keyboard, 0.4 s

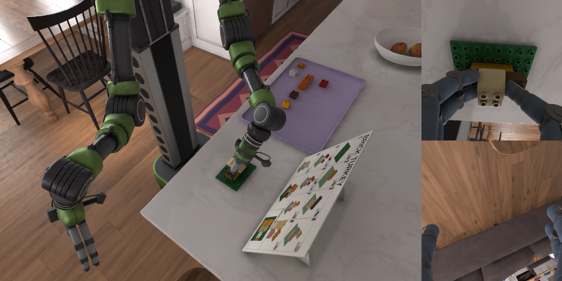R -383 689 227, -4 88 -48, 70 -32 -64, 126, tips 0 -75 146, 12 74 147, -12 74 147. L 45 808 530, -16 97 16, -65 1 -76, 26, tips 0 21 144, 12 -23 146, -12 -22 146. Base. Camera 872, -5 78 62, 100 7 0

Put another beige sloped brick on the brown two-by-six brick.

L> r19 s1 k2 l2 z7 thumb 0 14 3 index 0 -13 3 middle 0 -14 3
